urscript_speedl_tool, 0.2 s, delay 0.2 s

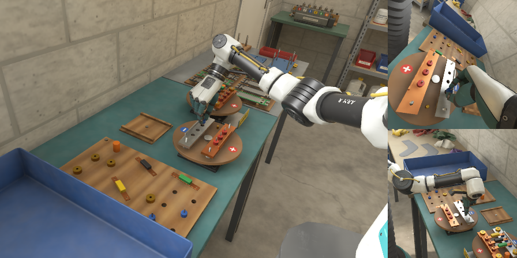R 92 502 805, 0 100 0, -65 0 -76, 3, tips 16 34 124, 16 60 125, 7 45 63, -10 43 55, -22 42 51. Base. Camera 598, 7 56 82, 99 -12 0

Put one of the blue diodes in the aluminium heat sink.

speedl(in_tool([0.002, -0.002, 0.010, 0.00, 0.00, 0.00]), a=5)
rq_move(255)
set_thumb([0.000, 0.000, 0.000])
set_index([0.000, 0.000, 0.000])
set_middle([0.000, 0.000, 0.000])
set_ring([0.000, 0.000, 0.000])
set_little([0.000, 0.000, 0.000])
set_base([0.000, 0.000, 0.00])
